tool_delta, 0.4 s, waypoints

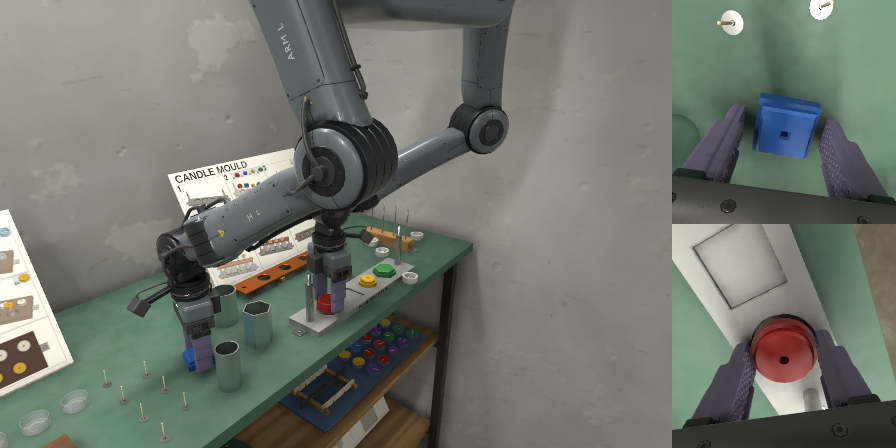R -16 486 830, 0 100 0, 59 0 -81, 52. L -251 502 670, 0 100 0, -52 0 86, 64. Base. Camera 521, 0 35 94, 100 0 0

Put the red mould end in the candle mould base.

R500500508500500500495 L500500500
